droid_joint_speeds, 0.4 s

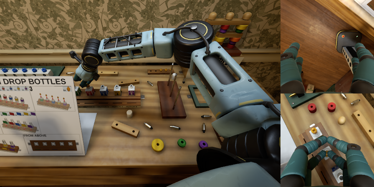R joints 103 23 -111 79 87 -46 120, 643 -40 114, 49 28 -82, 50 -87 0, 0, tips 19 -7 130, 19 7 130, -19 7 131, -19 -10 131. L joints 31 116 -13 119 -61 96 -69, 328 404 241, 0 0 -100, 0 -100 0, 112, tips 19 66 131, 19 -66 131, -19 -66 131, -19 66 131. Torso joints 680. Base. Head -30 48. Camera 119 -39 519, 58 -34 -74, -51 -86 0

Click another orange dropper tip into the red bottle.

[0.04, -0.01, -0.02, -0.01, 0.05, -0.01, -0.02, 1.00, 0.000, 0.000, 0.000, 0.000, 0.000, 0.000, 0.000, 0.000, 0.000, 0.000, 0.000, 0.000, 0.00, 0.00, 0.00, 0.00, 0.00, 0.00, 0.00, 0.00, 0.000, 0.000, 0.000, 0.000, 0.000, 0.000, 0.000, 0.000, 0.000, 0.000, 0.000, 0.000, 0.000, 0.000, 0.000, 0.000, 0.00, 0.00]
